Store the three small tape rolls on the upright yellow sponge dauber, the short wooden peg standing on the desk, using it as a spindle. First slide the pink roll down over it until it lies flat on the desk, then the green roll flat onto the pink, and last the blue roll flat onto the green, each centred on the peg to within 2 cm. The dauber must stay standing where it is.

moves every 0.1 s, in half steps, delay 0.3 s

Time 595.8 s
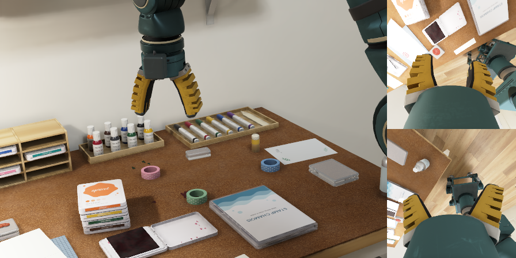C522 R620592512500600500595500469087e639498444 L483587487499600505598502482061e528487434

L480558588510476502500
L482558586512478503500
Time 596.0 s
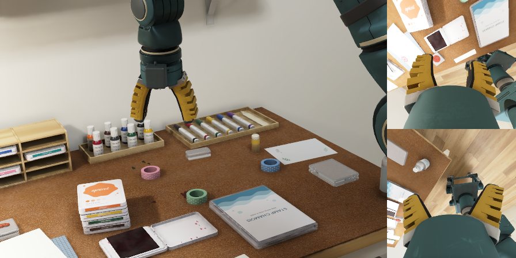C522 R620592512500600500595500469087e639498444 L482592494499600507599502488061e525489437

L482558588512478503500
L480558588510476502500
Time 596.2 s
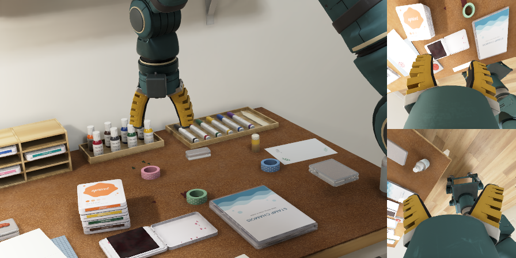C522 R620592512500600500595500469087e639498444 L479600505497599511600503500061e519497448

L480560588510476502500
L480560588512476501500
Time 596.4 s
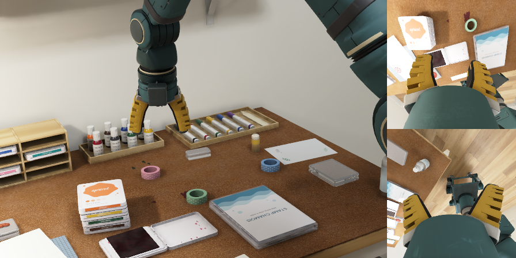C522 R620592512500600500595500469087e639498444 L478604512496599514600503505061e518500451

L480558588512476501500
L480558588512476503500
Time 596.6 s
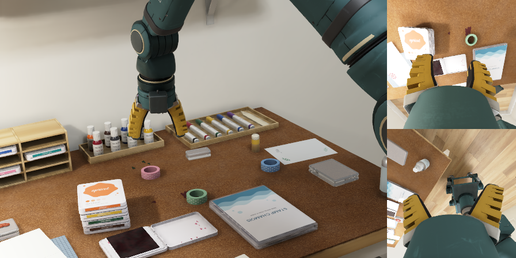C522 R620592512500600500595500469087e639498444 L476610521494598516599503514061e516506458

L481558590510476502500
L480558588510476502500
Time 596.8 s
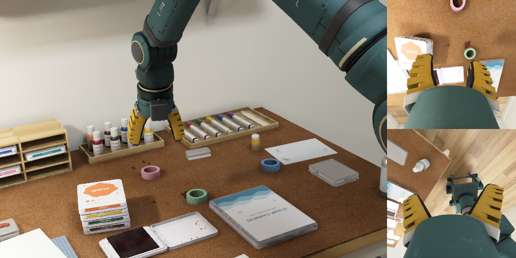C522 R620592512500600500595500469087e639498444 L473618533492598520597503525061e514517468

L481556584510478502500
L482554580510478502500
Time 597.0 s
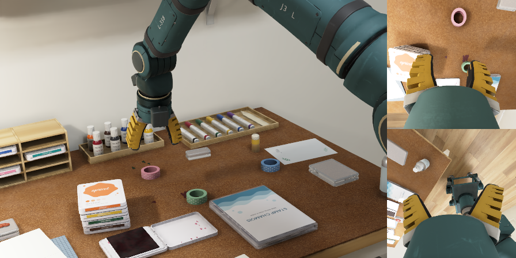C522 R620592512500600500595500469087e639498444 L471625542490597523594502533061e514526475

L485542566510482502500
L488530547508488502500
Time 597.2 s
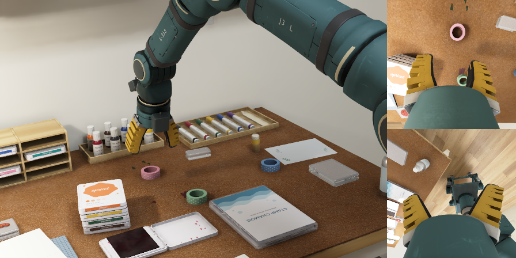C522 R620592512500600500595500469087e639498444 L469631551487596525591501541061e514536481

L492516525504492501500
L495506511502496500500
